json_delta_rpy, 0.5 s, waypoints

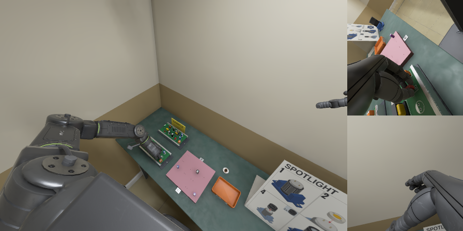R 480 -162 582, 46 57 -68, 77 -64 -1, 81, tips 13 -10 103, 18 89 104, 3 90 105, -11 90 102, -24 88 86. L 371 297 50, 19 -4 -98, 19 98 0, 4, tips 12 -30 105, 20 -47 105, 5 -47 105, -9 -35 48, -18 -34 44. Base. Camera 123 40 757, 60 34 -72, 49 -87 0

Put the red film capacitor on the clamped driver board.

{"right": {"position": {"x": 0.1, "y": 0.0, "z": 0.0}}, "left": {"position": {"x": 0.1, "y": -0.2, "z": -4.5}, "rotation": {"roll": -0.4, "pitch": -0.2, "yaw": -0.4}, "grip": 0.00, "thumb": {"thumb_x": 0.4, "thumb_y": -8.3, "thumb_z": -2.4}, "index": {"index_x": -0.9, "index_y": 4.7, "index_z": -1.7}, "middle": {"middle_x": -0.4, "middle_y": 4.5, "middle_z": -1.9}, "ring": {"ring_x": -0.1, "ring_y": -0.2, "ring_z": -0.3}, "little": {"little_x": 0.3, "little_y": 0.0, "little_z": 0.0}}, "base": {"forward": -0.1, "left": -0.1, "turn_left": 0.0}}
